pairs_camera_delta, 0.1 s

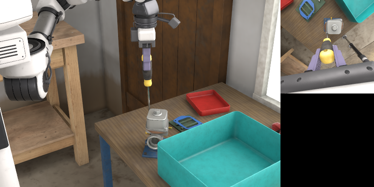R 19 -91 1177, 2 89 46, 4 46 -89, 31. Base. Camera 758, -3 -88 -47

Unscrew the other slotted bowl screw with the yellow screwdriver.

position x=+1 y=+2 z=-1 rotation rx=-0.2 ry=-10.4 rz=-4.9 grip=-31 | base forward=+0 left=+0 turn_left=+0.0
